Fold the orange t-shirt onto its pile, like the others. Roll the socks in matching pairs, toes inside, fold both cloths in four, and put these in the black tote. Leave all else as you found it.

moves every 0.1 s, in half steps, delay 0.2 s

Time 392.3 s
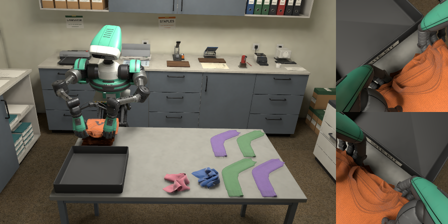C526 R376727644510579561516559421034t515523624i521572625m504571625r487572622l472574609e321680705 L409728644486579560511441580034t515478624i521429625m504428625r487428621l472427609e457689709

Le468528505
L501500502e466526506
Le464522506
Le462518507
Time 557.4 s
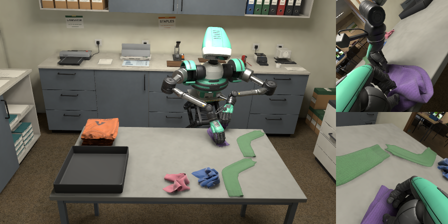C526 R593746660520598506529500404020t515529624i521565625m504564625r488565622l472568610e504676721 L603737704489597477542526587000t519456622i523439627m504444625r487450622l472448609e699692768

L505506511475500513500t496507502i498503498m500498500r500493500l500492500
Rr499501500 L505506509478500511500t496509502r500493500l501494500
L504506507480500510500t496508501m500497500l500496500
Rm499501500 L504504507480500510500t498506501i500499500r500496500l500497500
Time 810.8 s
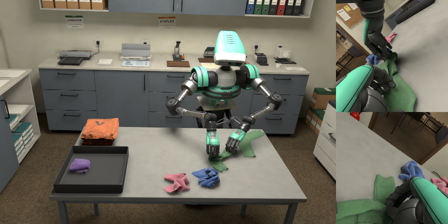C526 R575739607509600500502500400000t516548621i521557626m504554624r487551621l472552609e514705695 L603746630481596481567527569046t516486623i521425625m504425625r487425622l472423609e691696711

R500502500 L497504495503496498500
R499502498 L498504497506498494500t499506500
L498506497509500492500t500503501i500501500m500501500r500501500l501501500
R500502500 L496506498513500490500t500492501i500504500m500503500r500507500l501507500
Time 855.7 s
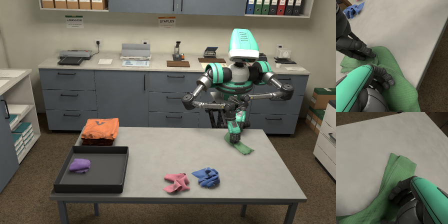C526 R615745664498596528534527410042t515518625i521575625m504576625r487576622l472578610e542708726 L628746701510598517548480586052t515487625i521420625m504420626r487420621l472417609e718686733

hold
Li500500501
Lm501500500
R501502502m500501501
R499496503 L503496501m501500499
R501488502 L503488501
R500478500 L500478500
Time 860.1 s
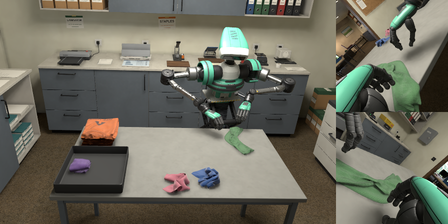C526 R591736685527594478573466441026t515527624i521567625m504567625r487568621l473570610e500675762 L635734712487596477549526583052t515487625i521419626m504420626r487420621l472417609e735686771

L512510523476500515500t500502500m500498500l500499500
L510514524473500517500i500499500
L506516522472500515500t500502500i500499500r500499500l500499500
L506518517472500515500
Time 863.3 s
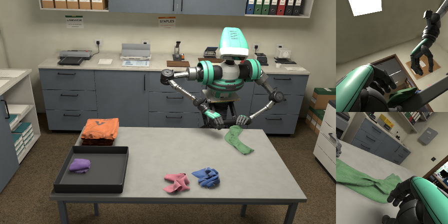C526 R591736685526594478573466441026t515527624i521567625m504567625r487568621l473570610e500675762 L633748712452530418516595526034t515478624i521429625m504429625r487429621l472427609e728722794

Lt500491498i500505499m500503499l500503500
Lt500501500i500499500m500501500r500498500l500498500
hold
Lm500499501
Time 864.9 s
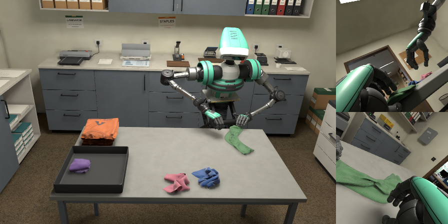C526 R591736685526594478573466441026t515527624i521567625m504567625r487568621l473570610e500675762 L634748711455545423523589539022t515472624i521434625m504435625r487435621l472433609e731720796

L499498498t501489497i500506498m500503498r500505500l500505500
L500498500t500501500i499500500m501500500r500501500l501500500
Lt500497499i500502499m500501500r500503500l501502500
Lt500493498i500504499m500502500l500502500
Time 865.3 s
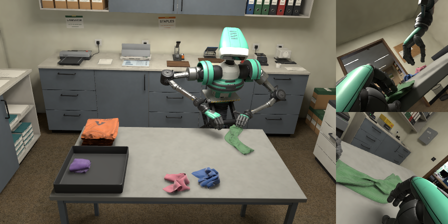C526 R591736685526594478573466441026t515527624i521567625m504567625r487568621l473570610e500675762 L633749711457553427527585546010t516464622i521440624m504439624r487441621l472439609e732720797

Lt500502501i500499500m500499500r500499500l500499500
Lt500499500i500501500m500501500r500501500l500501500
Lt499504502i500499501m500500501r500497500l500498500
Lt500496499i500501500m500501500r500502500l500502500
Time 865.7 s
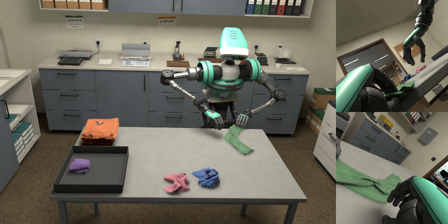C526 R591736685526594478573466441026t515527624i521567625m504567625r487568621l473570610e500675762 L633749711457553427527585546007t516462622i521441624m504440624r487442621l472440609e732720797

Lt500503502i500498501m500500501r500498500l500498500
Lt500499500i500501500m500501500r500503500l500502500
Lt501492498i500505499m500503499r500503500l500503500
Lt500499500i500502500m500502500r500501500l500501500
Lt500495499i500501500m500502500r500502500l500502500
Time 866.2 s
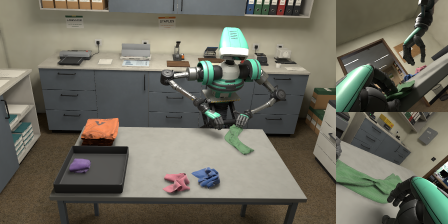C526 R591736685526594478573466441026t515527624i521567625m504567625r487568621l473570610e500675762 L633749711457553427527585546007t515463623i521441625m504441625r487443621l472440609e732720797

Lt500503502i500500501m500500501r500498500l500498500
Lt500499500i500501500m500501500r500503500l500503500
Lt500501501m500501500r501500500l500500499
Lt500498499i500502499r500504500l500504500
Lt500493498i500504499m500502499r500503500l500503500
Lt500496500i500504500m500504500r500504500l500504500
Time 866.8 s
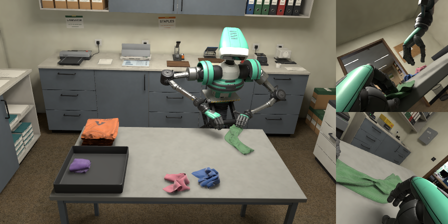C526 R591736685526594478573466441026t515527624i521567625m504567625r487568621l473570610e500675762 L633749711457553427527585546006t515463624i521442625m504443625r488444622l472442609e732720797

Lm500505500r500505500l500506500
Lt500502500i500505500m500505500r500505500l500505500
Li500507500m500506500r500505500l501504500
Li500507499m500506499
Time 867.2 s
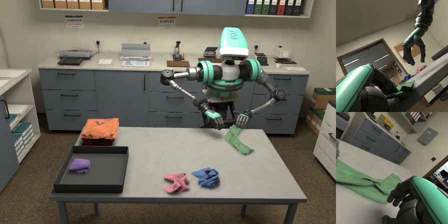C526 R591736685526594478573466441026t515527624i521567625m504567625r487568621l473570610e500675762 L633749711457553427527585546003t515462625i521443626m504446626r487450622l472448609e732720797

Li500508498m500506499
Lt501487497i499507497m500503498
Lt502475491i498512495m501506496
Lt504465485i498518492m501509495
Lt504467485m501509495
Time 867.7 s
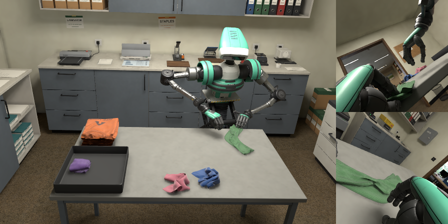C526 R591736685526594478573466441026t515527624i521567625m504567625r487568621l473570610e500675762 L633748711457553427527585546002t515467625i522448626m504450626r487453622l473451609e732720797

hold
Lt505467485i500521491m501510495
Li501521491
L502496499505500497500
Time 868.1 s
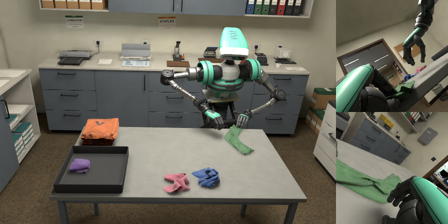C526 R591736685526594478573466441026t515527624i521567625m504567625r487568621l473570610e500675762 L633748711457553427527585546000t515463625i520447626m504449626r487453622l473451609e732720797

L501492497510500494500m502511495
L498484497517500490500
L494478494522500486500
L494478494527500486500
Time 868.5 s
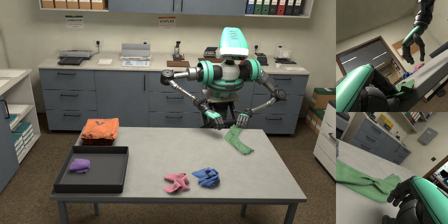C526 R591736685526594478573466441026t515527624i521567625m504567625r487568621l473570610e500675762 L634747711460560431530580552000t516463625i521446627m506450626r487454622l473451609e733718796

L494480494530500484500
L494484494529502482500
L494486494529502482500
L495488491530500484500
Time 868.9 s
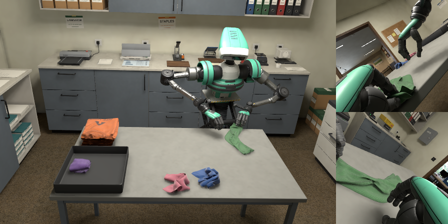C526 R591736685526594478573466441026t515527624i521567625m504567625r487568621l473570610e500675762 L633744710467575442538567564000t516463625i521446627m507450626r487454622l473451609e735713790

L495488491530500484500e494446440
L492490491530500484500e489446441
L494492490529500482500e484448444
L494492490529500482500e481452446
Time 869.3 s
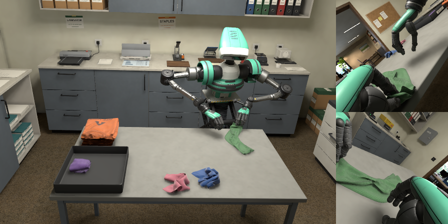C526 R591736685526594478573466441026t515527624i521567625m504567625r487568621l473570610e500675762 L632742708477588460545547576000t516463625i521446627m507450626r487454622l473451609e734702778

L494492490530500484500e476454449
L491494489528500485500e472456451
L491494489527500483500e470460455
L494496490529500482500
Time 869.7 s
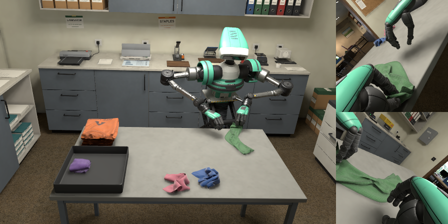C526 R591736685526594478573466441026t515527624i521567625m504567625r487568621l473570610e500675762 L631741707488597479549524584000t516463625i521447626m507450626r487454622l473451609e730692766

L493496488530500484500
L493498488528500485500
L493500488527500483500
L493502488527500483500
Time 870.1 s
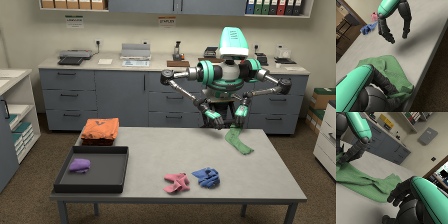C526 R591736685526594478573466441026t515527624i521567625m504567625r487568621l473570610e500675762 L630740705502600503551497586000t516463625i521447626m507450626r487454622l473451609e721683755

L493502488527500483500
L494504490527500483500
L493504488528500485500
L493506488528500485500
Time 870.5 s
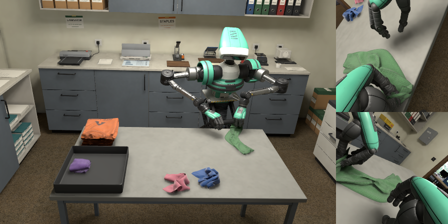C526 R591736685526594478573466441026t515527624i521567625m504567625r487568621l473570610e500675762 L629741703514596523549473583000t516463625i521447626m507450626r487454622l473451609e711680749

L493508488527500483500
L494510490527500483500
L494514490527500483500
L495516491522500486500
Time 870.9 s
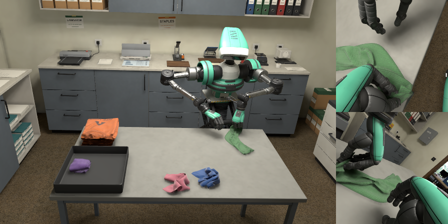C526 R591736685526594478573466441026t515527624i521567625m504567625r487568621l473570610e500675762 L628742701525587543544450575000t517463625i521447626m507450626r487454622l473451609e698680743

L497512495517500490500
L499508498510500494500
R501498502
L500500500
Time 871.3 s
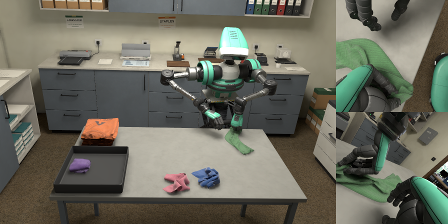C526 R591736685526594478573466441026t515527624i521567625m504567625r487568621l473570610e500675762 L627744700532578554540438567000t517463625i521447626m507450626r487454622l473451609e690681741

hold
hold
L500498500492500502500t502470487i499518492m498509495r500498500l499499500
L500498500484500508500t500480494i500511496m498504497r500497500l499497500e534490505
L503496501480500513500t499497499i501498499m498494499r500490501l499490501
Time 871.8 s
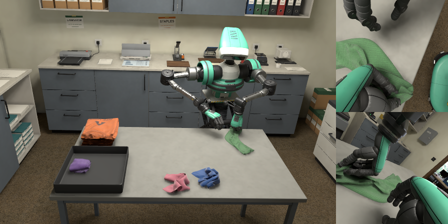C526 R591736685526594478573466441026t515527624i521567625m504567625r487568621l473570610e500675762 L627745700532578554540438567000t517463625i520447626m507450626r487453622l473451609e689682741

L501496502480500513500t499500500i501497499r500492500l500491500
L500496500480500513500t499502499i500497498m500493499r500493500
L499498498481500511500t499502499l501497499
L499500498485498509500t499504499i500496499m500495500r500495500l500496500
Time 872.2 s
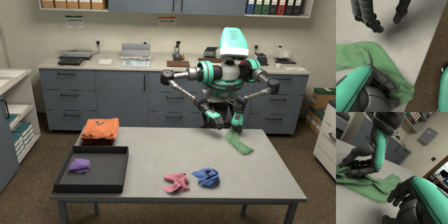C526 R592736685527594478573466441026t515527624i521567625m504567625r487568621l473570610e500675762 L627744700525588541545452575004t515463625i521443626m504445625r487445622l472442610e698680743

L500500500486498508500t500502500i500499500m500499500r500498500l500498500
L500500500486500508500t500504500i500497500m500497500r500496500l500496500
L499498498486500508500t500502500m500499500l500498500
L499498498486500508500t500504500i500496500m500496500r500495500l500495500
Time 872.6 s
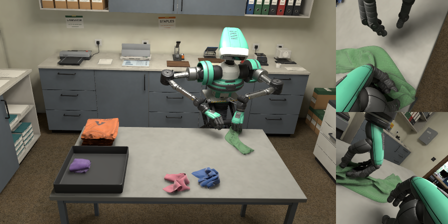C526 R591736685527594478573466441026t515527624i521567625m504567625r487568621l473570610e500675762 L626745699518593531547464581011t515466624i521440625m504440625r487441622l472439609e704681745

L499498498483500510500t500501500i500499500m500499500r500498500l500498500
L499500498481500511500t500505500i500495500m500494500r500495500l500494500
L498500497483500510500t500501500i500498500m500498500r500499500l500499500
L498500497486500508500t500506500i500494500m500494500r500494500l500494500
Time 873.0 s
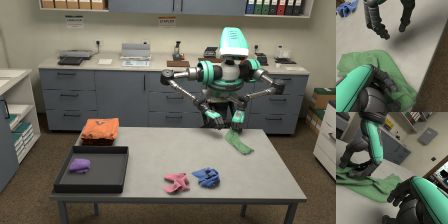C526 R591736685527594478573466441026t515527624i521567625m504567625r487568621l473570610e500675762 L626744698511597519549478584017t515469624i521437625m504437625r487436622l472434609e709682748

L497500495488500507500t501502500i500498500m500498500r500498500l500499500
L497500495490500506500t501507500i500494500m500494500r500494500l500494500
L495500496490500506500t500506500i500495500m500495500r500495500l500495500
L499498498486500508500e515500509
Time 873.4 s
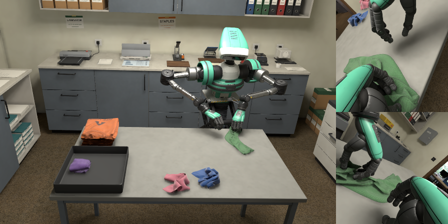C526 R591736685527594478573466441026t515527624i521567625m504567625r487568621l473570610e500675762 L625745697506599510550488586027t515474624i521432625m504432625r487432622l472430609e711683749

L501496502478500511500t500501500i500499500m500499500r500499500l500499500
L505494504475500513500t500501500i500499500m500499500r500499500l500498500
L503494505474500516500l500499500
L503492505474500516500t500502500i500498500m500498500r500498500l500498500
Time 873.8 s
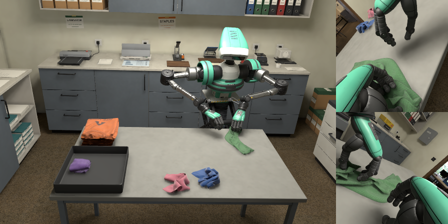C526 R591736685527594478573466441026t515527624i521567625m504567625r487568621l473570610e500675762 L624744696500600499551501586037t515479624i521428625m504427625r487427622l472425609e715684751

L502494503476500515500t500501500m500499500
L502494503476500515500t500502500i500498500m500498500r500498500l500498500
L501494506476500515500m500499500
L503496505478500514500t500503500i500498500m500498500r500498500l500498500
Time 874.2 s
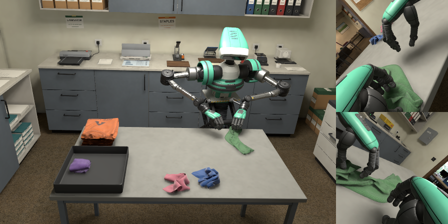C526 R591736685527594478573466441026t515527624i521567625m504567625r487568621l473570610e500675762 L625743696487597478549525583040t515480624i521426625m504426625r487425622l472423609e723692759

L502496503480500513500t500499500i500499500m500501500r500501500l500501500
L502496503483500510500t501497500i499501500m500501500r500505500l500505500
L503500505487500506500t501491499i499504500m500502500l500506500
L504500507491500505500t500497500m500503500r500502500l500503500
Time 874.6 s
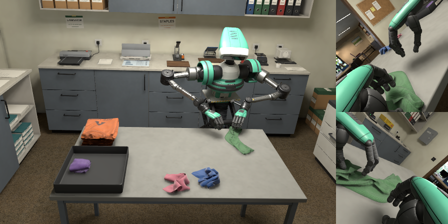C526 R591736685527594478573466441026t515527624i521567625m504567625r487568621l473570610e500675762 L625741697478590463546543578042t515482624i521424625m504425625r487425622l472422609e726699765

L504500507493500504500t500497500i500501500m500501500r500502500l500502500
L504502507493500504500t501490498i500505499m500504499r500503500l500502500
L504502507491500505500t500498500i500503500m500505500
L504502507490500506500t500498501r500504500l500504500e506514517
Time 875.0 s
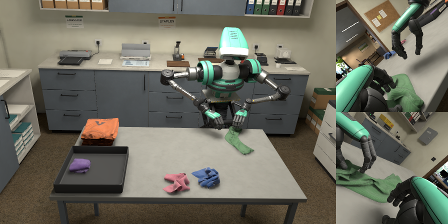C526 R591736685526594478573466441026t515527624i521567625m504567625r487568621l473570610e500675762 L625741697475587458544549575034t515477624i521427625m504427625r487429622l472427609e727702768

L504502507490500506500i500502501m500504501
L504502507488500507500t500498501i500503501m500504501r500504500l500505500
L504502507486500508500t500497500i500504500m500504500
L504500507488500507500t500499500m500501500r500503500
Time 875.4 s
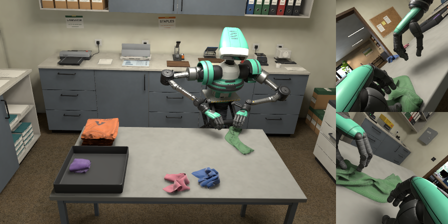C526 R591736685526594478573466441026t515527624i521567625m504567625r487568621l473570610e500675762 L626742699472583452542556571026t515473624i521431625m504432625r487433622l472431609e729705772

Lt500493498i500504499m500502499r500505500l501504500
Lt499499500i500502500m500501500r500501500l501500500
Lt500497499m500502499r500503500l500503500
Lt500494498i500503499m500503499l500503500
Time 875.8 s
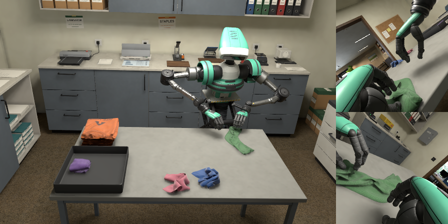C526 R591736685526594478573466441026t515527624i521567625m504567625r487568621l473570610e500675762 L627742700468578446540563567019t516470624i521435625m504436625r487437622l472435609e729709776

L500500500t500502500i501501500m500500501r500498500l500499500
Lm500499500l500497500
Li500499501
Lt500502501m500499500
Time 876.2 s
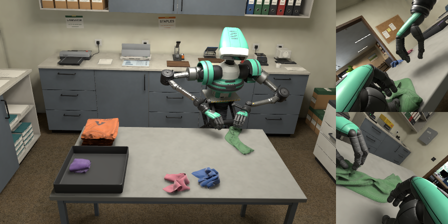C526 R591736685526594478573466441026t515527624i521567625m504567625r487568621l473570610e500675762 L627742700468578446540563567014t515466623i521438625m504438625r487438622l473437609e729709776

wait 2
L499498498505500497500t500498500i500502500r500504500l500503500
L499498498512500493500t501494498i500504499m500502499r500506500l500506500
L500500500517500490500t500498500i500501500m500501500r500503500l500503500
L498500501517500490500t500495499i500502499m500502499r500503500l500503500
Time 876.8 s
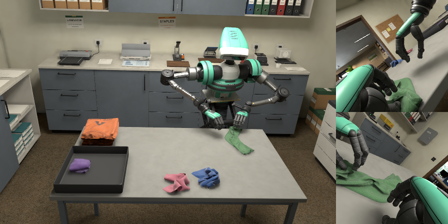C526 R591736685526594478573466441026t515527624i521567625m504567625r487568621l473570610e500675762 L627742700468579447540562568018t515469624i521437625m504436625r487437622l472435609e729709776

L497498499517500490500t500502500i500499500m500499500r500499500l500499500
L499498498519500489500t500497499i500503500m500501500r500502500l500502500
L499498498520500487500t500502501i500500501r500498500l500498500
L499498498520500487500t500499500i501500500m500500501r500501500l500501500
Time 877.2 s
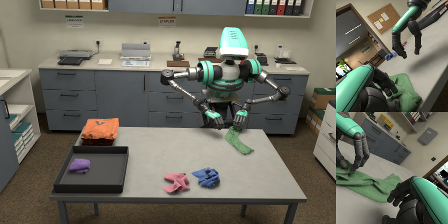C526 R591736685526594478573466441026t515527624i521567625m504567625r487568621l473570610e500675762 L627742700476588459545548576012t515466623i521440625m504437625r487441622l472439609e728700768

L498500497522500486500t501491498i500504498m500502499r500502500l500502500
L498498497522500486500t500501500i500501500m499500500r500501500l500501500
L498498497524500485500t500497499i500503499m500501499r500503500l501503500
L498500497525500487500t500494498i500505499m500503499e477458467
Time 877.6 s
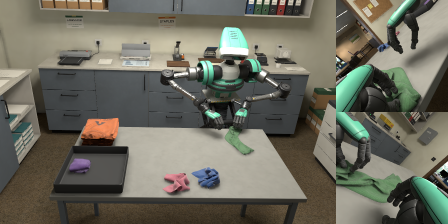C526 R591736685526594478573466441026t515527624i521567625m504567625r487568621l473570610e500675762 L627742700483594471548533581009t516463623i521441625m504438625r487442622l472440609e726694763

L498500497527500486500t501487496i499507498m501504499
L498500497526500484500t501489496
L496500498526500484500t501492497l500501500
L496500498526500484500t501495498r500501500
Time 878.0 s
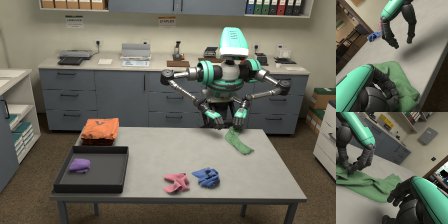C526 R591736685526594478573466441026t515527624i521567625m504567625r487568621l473570610e500675762 L627743699495600491551510586000t516458622i521445624m504442624r487445622l473443609e720684755

L497498495526500484500t501498499i500504499l500501500
L497500495527500486500t501499500i500503499
L498502497527500486500t500501501i500502500m500499501r500499500l500499500
L498502497526500484500t500505502i500498500r500496500l500496500
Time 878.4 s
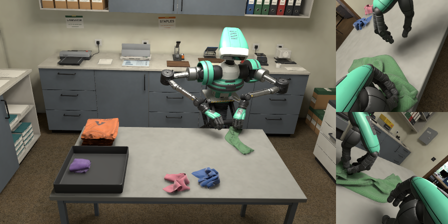C526 R591736685526594478573466441026t515527624i521567625m504567625r487568621l473570610e500675762 L627743699505600508550490586000t515457622i520444624m505442624r487445622l473444609e714681750

L498502497526500484500t500507502i501496501m499498501r500495500l500494500
L498502497524500485500t500508502i501494501m499497501r500494500l500494500
L499502498524500485500
L499502498524500485500t500504500i500497500m500498500r500497500l500497500
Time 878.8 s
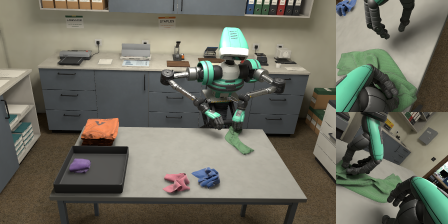C526 R591736685526594478573466441026t515527624i521567625m504567625r487568621l473570610e500675762 L626743699516595527548468582005t515462623i521443625m504441625r487442622l473440609e705679746

L500502500522500486500t500503500i500498500m500498500r500498500l500498500
L499502503517500490500
L505502509
L509500515500500500500t500501500i500499500m500499500r500499500l500499500e517492504
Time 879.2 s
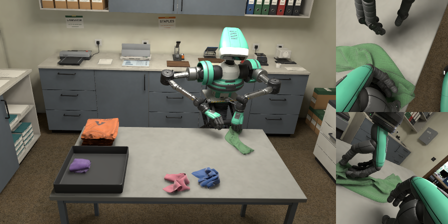C526 R591736685526594478573466441026t515527624i521567625m504567625r487568621l473570610e500675762 L627743700526586544544449574015t515468624i521438625m504438625r487438622l473436609e696679743

L513500520495500503500
L513500520493500504500
L513500520493500504500
L513500520495500503500t500501500m500499500
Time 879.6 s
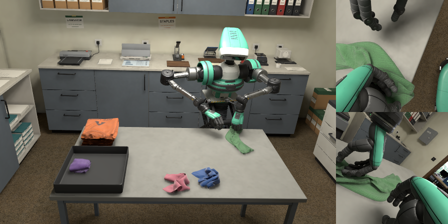C526 R591736685527594478573466441026t515527624i521567625m504567625r487568621l473570610e500675762 L629744703527585545543448574017t515469624i521437626m504437625r487437622l473434610e699678743

L513500520495500503500
L513500520495500503500
L513500520495500503500
L510500520493500504500t500501500i500499500m501499500r500498500l500498500
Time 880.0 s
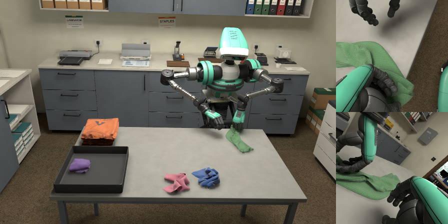C526 R591736685527594478573466441026t515527624i521567625m504567625r487568621l473570610e500675762 L631744707525588541545452576018t515470624i521437626m504436625r487436622l473434610e704678745

L508500514486500508500m501498500
L506500510481500511500t500502500i500498500m501497500r500498500l500498500
L505500509478500514500
L505502509478500514500t500502500i500497500m500497501r500498500l500498500
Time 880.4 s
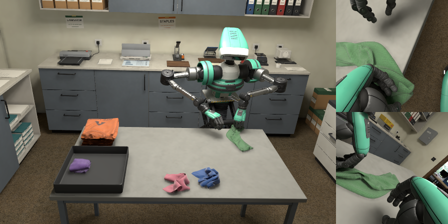C526 R591736685527594478573466441026t515527624i521567625m504567625r487568621l473570610e500675762 L633744710521591535546459579020t515471624i521436626m504436625r487435622l473433610e711678748

L504502510480500513500m499497501
L504502507480500513500t500503500i500497500m499497501r500497500l500497500
L504502507481500511500m499497500e528504523
L504504507483500510500t500503500i500498500m500497500r500498500l500498500
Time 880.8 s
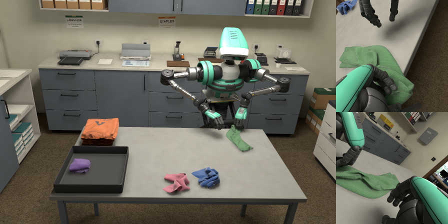C526 R591736685527594478573466441026t515527624i521567625m504567625r487568621l473570610e500675762 L633745711512597520550477584025t515473624i521433625m504433625r487433622l473431610e719680753

L504502507483500510500m500497500r500498500l500498500
L504504507485500509500t501503500i500498500r500497500l500497500
L504504507486500508500i500498500m500498500
L504504507486498508500t500503500i500497500r500498499l500498500
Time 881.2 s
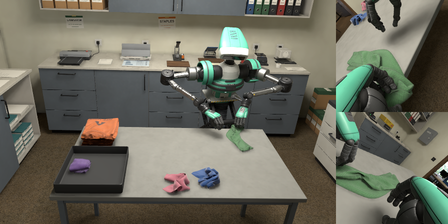C526 R591736685526594478573466441026t515527624i521567625m504567625r487568621l473570610e500675762 L634745712503600504551495586031t514476624i521431626m504429626r487430622l473428610e726682759

L503502505485500507500m500498500r500498499l500498500
L503504505487500506500m500498500r500498500
L501506506485500509500t500501500
L502506503480500513500
